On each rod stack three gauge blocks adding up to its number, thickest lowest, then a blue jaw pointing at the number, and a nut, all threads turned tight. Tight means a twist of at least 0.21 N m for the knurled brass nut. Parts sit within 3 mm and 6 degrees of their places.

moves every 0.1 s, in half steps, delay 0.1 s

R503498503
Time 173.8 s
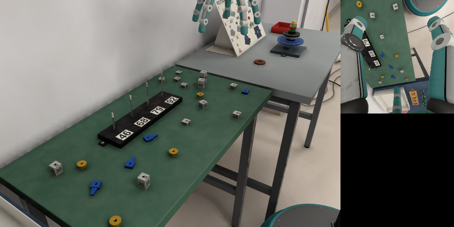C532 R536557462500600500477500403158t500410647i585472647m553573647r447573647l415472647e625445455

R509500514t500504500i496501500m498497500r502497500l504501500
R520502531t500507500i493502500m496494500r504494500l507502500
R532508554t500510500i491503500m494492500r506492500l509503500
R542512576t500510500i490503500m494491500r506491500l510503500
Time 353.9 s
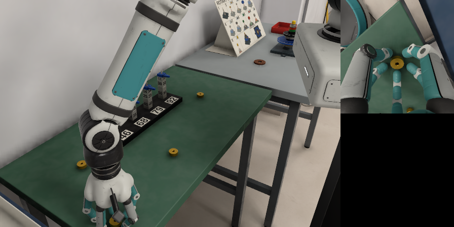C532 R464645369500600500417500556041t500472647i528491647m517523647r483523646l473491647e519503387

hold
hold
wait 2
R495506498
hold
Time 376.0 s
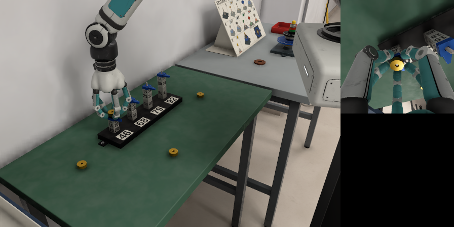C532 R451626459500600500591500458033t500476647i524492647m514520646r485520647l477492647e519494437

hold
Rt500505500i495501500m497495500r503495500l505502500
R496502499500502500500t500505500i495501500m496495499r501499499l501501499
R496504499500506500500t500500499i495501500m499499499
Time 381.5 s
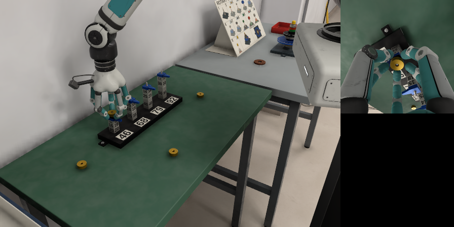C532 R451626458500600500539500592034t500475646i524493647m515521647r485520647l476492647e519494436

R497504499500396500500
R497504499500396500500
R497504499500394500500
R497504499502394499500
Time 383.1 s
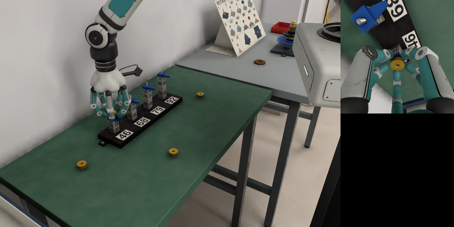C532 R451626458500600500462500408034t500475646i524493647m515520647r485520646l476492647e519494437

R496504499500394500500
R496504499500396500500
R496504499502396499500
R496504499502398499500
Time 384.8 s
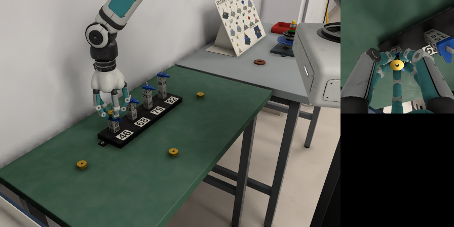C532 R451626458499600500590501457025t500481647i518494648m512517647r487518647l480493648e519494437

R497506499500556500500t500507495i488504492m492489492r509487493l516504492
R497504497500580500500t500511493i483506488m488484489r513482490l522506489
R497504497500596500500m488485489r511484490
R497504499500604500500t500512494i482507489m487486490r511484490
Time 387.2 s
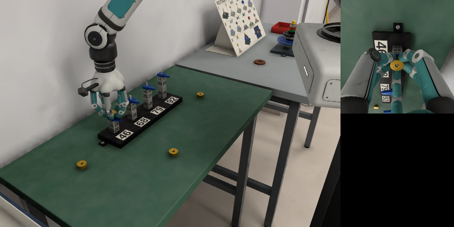C532 R451626458500600500503500600022t500482646i517495646m511515646r487516646l481493647e519495436

R496502501500606500500i483506490m486488490r512486490l520507489
R497502499500604500500
R497502499501604502500
R497502499501606502500
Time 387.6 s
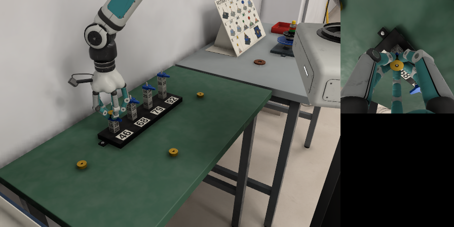C532 R451626458500600500573500568022t500482646i517495646m511515646r488516646l481493647e519495437

R497502499500594500500
R497502499500576500500
R497502499502548499500
R496502499502520499500
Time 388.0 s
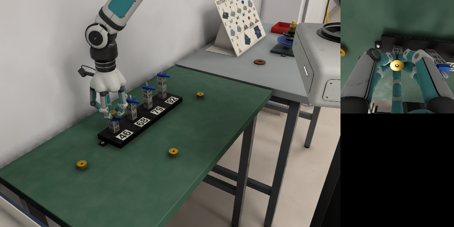C532 R451626458500600500600501506022t500482646i517495646m511515646r488516646l481494647e519494437

hold
R496502499500500500500
hold
hold
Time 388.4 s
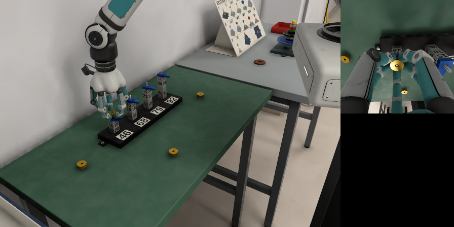C532 R451626458500600500600500497022t500482646i516495646m511515646r488516646l481494647e519495437

hold
hold
R496500499
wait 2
Rt500507496i489504494m491492494r508490494l514505493
Rt500502499i497501499m498498499r502498499l503501499
Rt500499500i501500500m500501500r500501500l499500500
R497500499500494500500
R497502499500470500500t500499499i501500499m500500499r500500499l500500499
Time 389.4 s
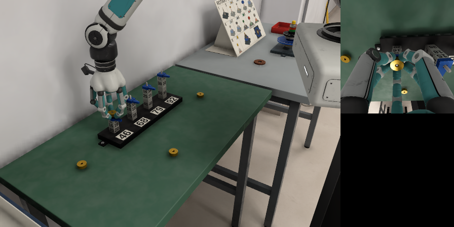C532 R451626459500600500600500497025t500481646i517495647m512517647r487517647l480493648e519494437

R497504499500442500500t500499499m500500499r500500499l500500499
R497504499502418499500t500496499i504498499m502503499r499502499l497499499
R497504497502402499500t500496500i503498500m503503500r499503499
R497504497499396498500t500497501m502502500r499502500l497499500
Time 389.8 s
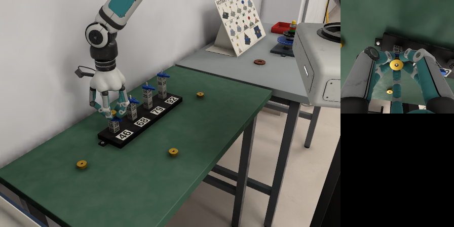C532 R451626459499600500593501536028t500479645i519494646m512517646r486518646l478492647e519494437

R497504497499394498500t500499501i503499501
R497504499500394500500l499500500
R497504497500394500500
R497504499500394500500t500499500m501501500r501500500l501501499
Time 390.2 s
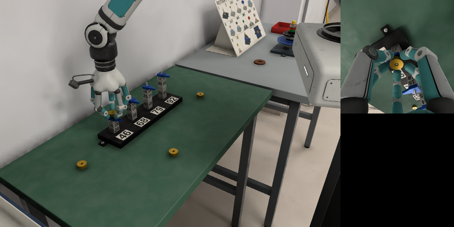C532 R451626458500600500540500591033t500476646i522493646m514519646r485520646l476492647e519494436

R497504499500394500500
R497504499500396500500
R495504498500396500500
R495504498500394500500
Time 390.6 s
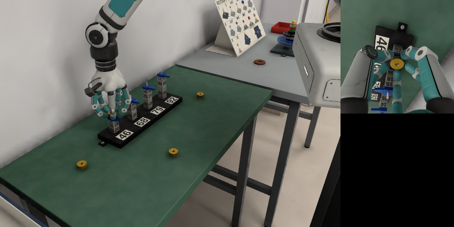C532 R451626458499600500464500593034t500475646i523492647m515520646r485520646l476493646e519494437

R497504499501394497500
R497504499502394499500
R497504499500394500500
R497504499500394500500
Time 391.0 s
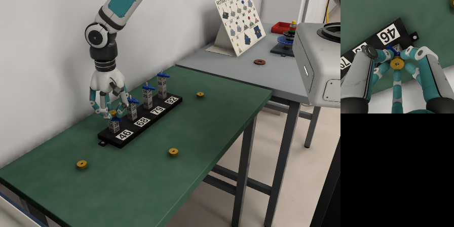C532 R451626458500600500408500539034t500475646i523492647m515520646r486520646l476493646e519494436

R497504499500394500500
R497502499500394500500
R498502501502394499500
R496504501502394499500
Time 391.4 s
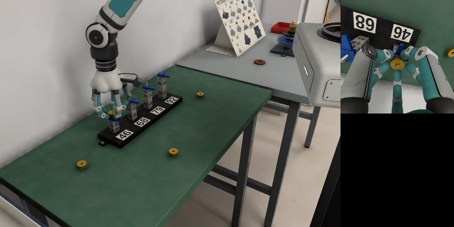C532 R451626458499600499407499462034t500475646i523492647m515520646r486520646l476493646e519494437

R496504499499396498500
R496504499499396498500
R496504499500396500500
R496504499500408500500
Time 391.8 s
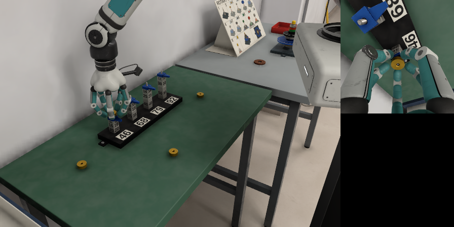C532 R451626459500600500461500408034t500475646i523492647m515520646r486520646l476493646e519494437

R497504499500428500500
R497504499500458500500
hold
hold
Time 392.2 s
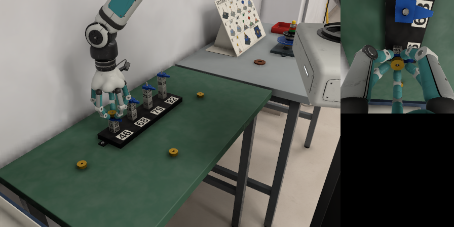C532 R451626459500600500514500401034t500475646i523492647m515520646r486520646l476493646e519494437

hold
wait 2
R497506497
hold
hold
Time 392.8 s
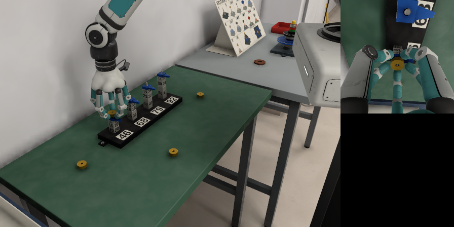C532 R451626459500600500514500401034t500475646i523492647m515520646r486520646l476493646e519494437

hold
Rt500502500i497501500m499498500r501497500l503501500
Rt500504500i495502500m498497500r502496500l504501500
Rl504501500
Rt500504500i495502500m498497500r503496500l505501500
R497502499500502500500t500504500i495502500m498497500r500501500l505501500
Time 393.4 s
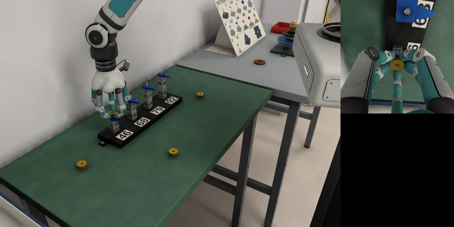C532 R451626458500600500514500401028t500479646i519494647m513518646r487518647l480493647e519494437

R497504499500506500500t500504501i499500500m498497501r500501500l501500500
R497504499502528499500t500499500i500500499m497496500l500500499
R497504499502554499500t500504498i491503496m496495497r506492496l509503496
R497504497500578500500t500511493i481507489m489486489r512482489l520506489
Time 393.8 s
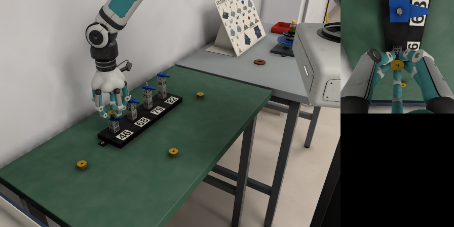C532 R451626459500600500500500400026t500480647i518494647m512516648r487519647l479494647e519494437

R496504499500596500500t500519489i472509481m484479482r517475482l529509481
R496504499500604500500t500519488i471510479m483478481r518475481l531509479
R496502499500606500500m482479482
R496502499500606500500m481480482l530506480
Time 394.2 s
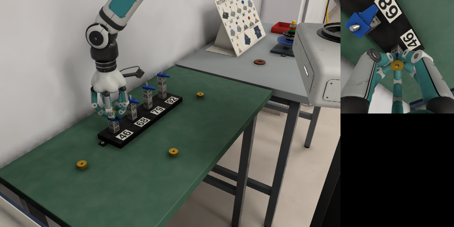C532 R451626458500600500434500425021t500483645i516494646m513513646r489517646l481496646e519494436

R496502499500606500500r516475481
R496502499500606500500i472511479m480481482l530505480
R496502499500606500500
R496502499500606500500
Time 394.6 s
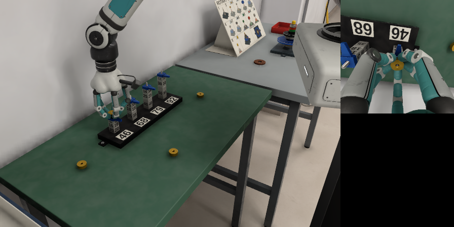C532 R451626458500600500400500494021t500483645i516494646m513513646r489517646l481496646e519494436

R496502499500606500500
R494502500500606500500
R494502502500606500500i472512479m479482482r515475481l530504479
R496502501500606500500
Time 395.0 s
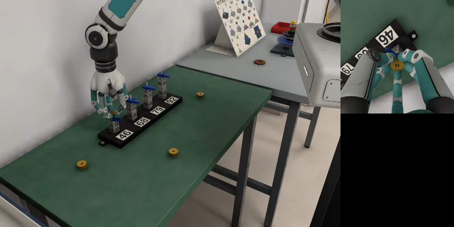C532 R451626458500600500426500567021t500483645i516494646m513513646r489517646l481496646e519494436

R496502501500606500500
R496502501500606500500
R496502501500604500500
R496502501500590500500
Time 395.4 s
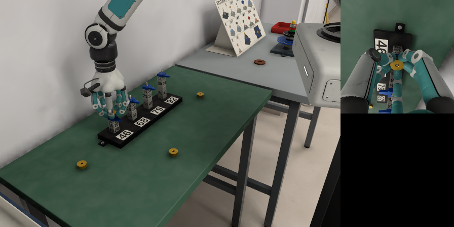C532 R451626458500600500495500600021t500483645i516494646m513513646r489517646l481495646e519494436

R496502501500574500500m479483483l531504480
R496502501500568500500
R496502501500566500500i472514478l531505479
R499502503500566500500t500517490i473515479r513473481l528510480
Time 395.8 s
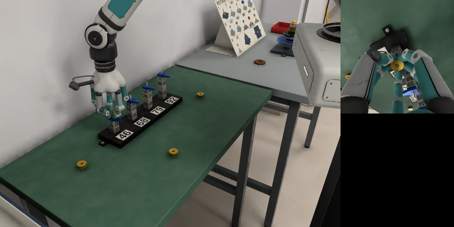C532 R451626458500600500549500587021t500483645i515493646m514513646r490518646l483491646e519494436

R499502503500566500500
R499502503500566500500t501517490m477485483l528511480
R499502503499566498500t501517490i474517479m476486483r511471481
R499502503501568497500t501516490i475518479m475487483r509470480l529507479
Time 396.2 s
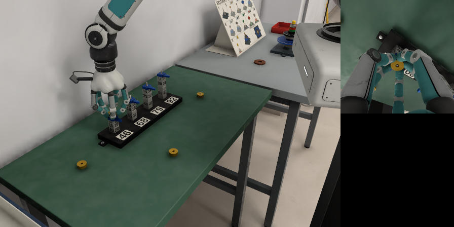C532 R450626458499600500584501555022t500483645i513491646m515511645r493520646l482495646e519494437

R501502502502568499500t501516490m474489483r507468480l531504479
R502500499500568500500t501515491i480522481m474490484r505467480l533500479
R502500499500562500500t501515490i481525481m474490484r502466480l534497478
R500500500501540497500t501516490i482526480m473491484r501465480l534495478
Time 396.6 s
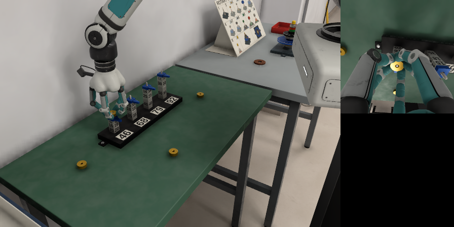C532 R450626459499600500600501509021t500484645i510488645m515510645r496520645l480499646e519494437

R499500498t501516490i482527480m473491485r500464480l535494478
hold
R499502496500502500500t501516490i479521480m475491486r500464479l536501476
Rt501516490i481512485m480490487r502464478l523521481
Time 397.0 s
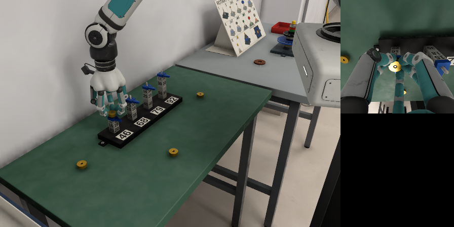C532 R451626460500600500600500498018t500484645i511504642m507512644r492519646l491482643e519495437

Rt500517490i479497487m492480486r515475481l516526486
Rt500514492i487500492m495484490r513481487l516518488
Rt500505498i495499497m499494497r504493496l505506497
Rt500499500i500501499m499501500r498499501l500499500
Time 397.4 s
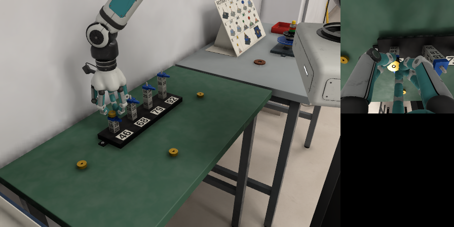C532 R451626460500600500600500497019t500483645i508508640m502515643r492518646l492481643e519494437

Ri500500499r497499501l499499500
Rt500499500i500499499m498500499r497499500
R494504489500498500500t500500499m498500499r497499499l500500499
R495502493t500498499i500498499m499501498r496500499l499500499
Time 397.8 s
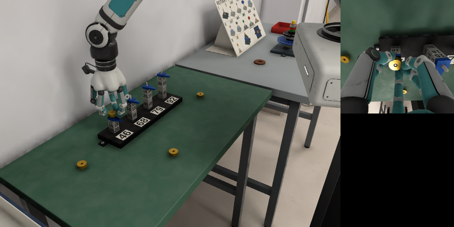C532 R451626459500600500600500497025t500480646i512510641m504518645r490520647l489479644e519494437

R495488493t500494500i509493501m504504499r494504499l492501500
R493472492497492499500t500492500i515488503m508506500r494505499l489503501
R486464478500460500500t500493501i518486504m512505502r496504500l489508502
R479472461500428500500i510487505m509502503l491507503
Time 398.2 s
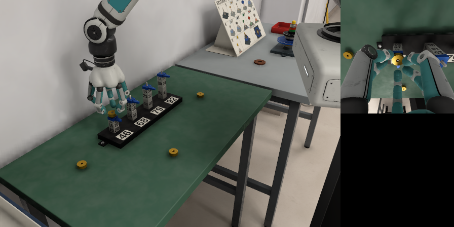C532 R450621458500600500600500503036t500474646i522502643m509523644r484523646l481480644e520492436

R471488443500408500500i503492503r499500501l494508502
R464504434499400498500l496506501
R462520431499398498500m501500500
R463526433500398500500m501500500l499502500
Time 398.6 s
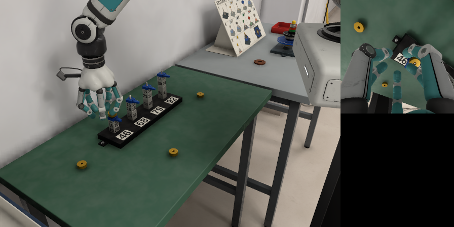C532 R445619445500600500575500566042t500471646i528492646m516524646r483524647l473490647e519492430

R466532436500396500500
R467536438500396500500
R467540438498398501500
R468540439498398501500
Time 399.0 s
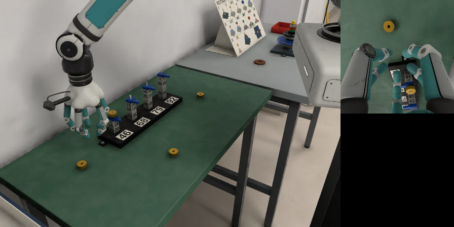C532 R439625431500600500507500600042t500471646i528492646m517523646r483524647l473491647e515499423

R470540445500398500500
R473540454500402500500
R480540469500430500500
R488538483498462501500
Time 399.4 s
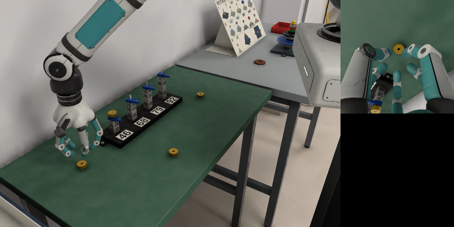C532 R434633421500600500439500580042t500471646i528492646m517523646r483524647l473491647e512510417

R494524494
R495510498500496500500
R496504499
hold
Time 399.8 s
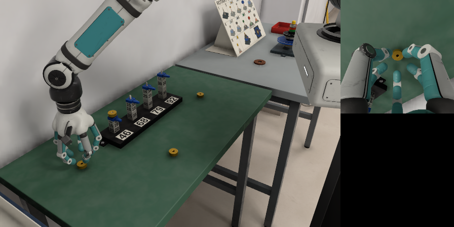C532 R433636419500600500431500572042t500471646i528492646m517523646r483524647l473491647e511514416

hold
hold
R493506498
hold
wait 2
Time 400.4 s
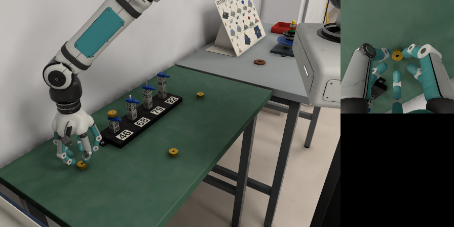C532 R433637419500600500431500573042t500471646i528492646m517523646r483524647l473491647e511514416

R493516498
R493528498
R495536498
R495538498
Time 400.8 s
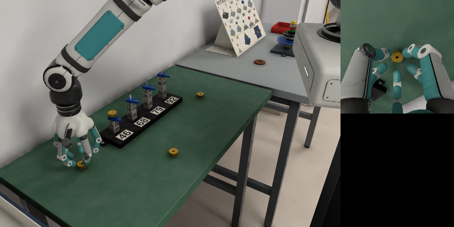C532 R433639419500600500431500573042t500471646i528492646m517523646r483524647l473491647e510517416

R495530498
R495522498
hold
hold
